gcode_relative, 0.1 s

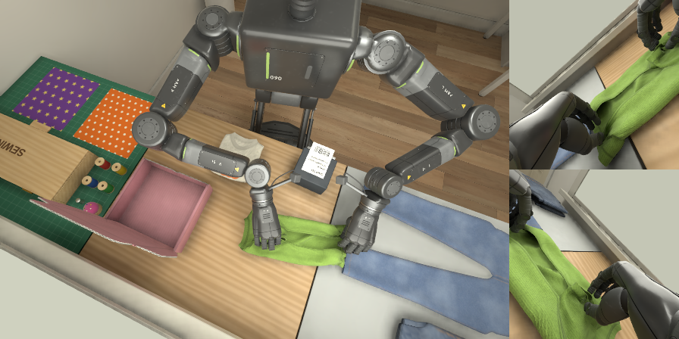R 540 32 41, 30 11 -95, 88 35 32, 14, tips 15 31 125, 21 60 125, 4 61 125, -13 61 122, -28 62 109. L 506 251 25, 27 -5 -96, -94 20 -28, 11, tips 15 -32 125, 21 -59 126, 4 -58 125, -13 -59 121, -28 -60 110. Base. Camera 613 -1 779, -36 -8 -93, -19 98 -1

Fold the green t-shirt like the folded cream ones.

T1 G91 G1 X1.1 Y0.0 Z-0.2 A0.0 B0.0 C0.0 S17.9
T1 M100 (middle) -0.1 -1.2 -0.1
T2 G91 G1 X0.5 Y0.1 Z0.5 A0.0 B0.0 C0.0 S15.7
T2 M100 (thumb) 0.0 -3.3 -0.4
T2 M100 (index) -0.5 2.0 0.0
T2 M100 (middle) 0.0 2.4 0.8
T2 M100 (ring) 0.0 2.0 -0.3
